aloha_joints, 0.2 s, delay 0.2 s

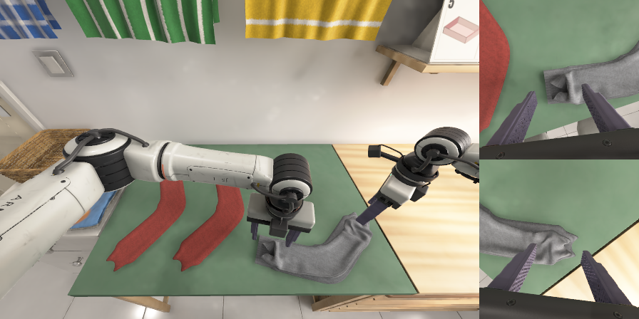R joints 68 74 -78 108 -98 82 -8, 413 -384 865, 2 1 -100, 66 -75 0, 77. L joints 80 -1 -94 97 -102 87 87, 335 -85 865, 2 -2 -100, -21 -98 1, 77. Torso joints 370. Base. Head 0 45. Camera 151 0 1342, 71 0 -71, 0 -100 0
[1.394, -0.010, -1.634, 1.699, -1.775, 1.521, 1.512, 0.60, 1.189, 1.295, -1.354, 1.878, -1.715, 1.435, -0.142, 0.60, 0.370, 0.000, 0.000, 0.000, -0.001, 0.783]

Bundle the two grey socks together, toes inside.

[1.405, -0.010, -1.614, 1.689, -1.742, 1.539, 1.497, 0.60, 1.209, 1.281, -1.345, 1.873, -1.706, 1.484, -0.135, 0.60, 0.370, 0.000, 0.000, 0.000, -0.003, 0.781]
